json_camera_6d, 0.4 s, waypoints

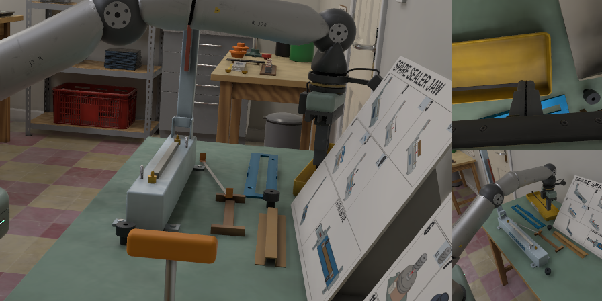R 168 13 1252, -7 97 24, -33 20 -92, 1. Base. Camera 360, 7 -97 -23
{"arm": {"position": [0.168, 0.013, 1.252], "rotation": [0.943, 0.141, -0.303, -0.327, 0.202, -0.923], "gripper": 0.001}, "base": [0.000, 0.000, 0.000]}

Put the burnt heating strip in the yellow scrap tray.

{"arm": {"position": [0.165, 0.048, 1.260], "rotation": [0.943, 0.140, -0.303, -0.327, 0.203, -0.923], "gripper": 0.000}, "base": [0.000, 0.000, 0.000]}
